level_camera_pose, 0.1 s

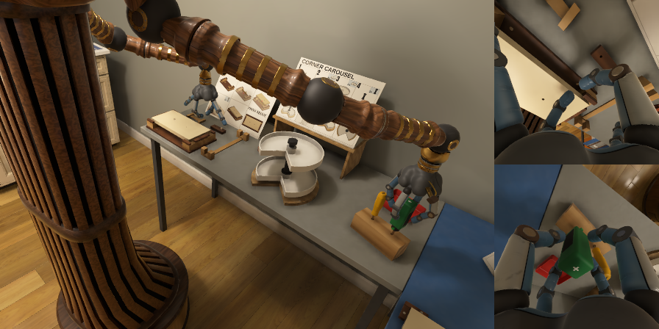R 587 683 764, -1 100 0, -57 -1 82, 62, tips 0 -41 179, 41 0 179, 0 41 179, -41 0 179. L -158 770 1501, -1 100 -1, 64 2 77, 20, tips 0 20 163, 146 0 158, 0 -20 163, -146 0 158. Base. Camera 866, 5 58 81, 100 -9 0
R647671441499600500443499582062t500500500i500500500m500500500r500500500 L461692625499600499564502577020t500500500i500500500m500500500r500500500 B500500500

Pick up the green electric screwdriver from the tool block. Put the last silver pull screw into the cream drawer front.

R647672441500600500443500582062r500500501 L472694626500600500564500577020r499500500
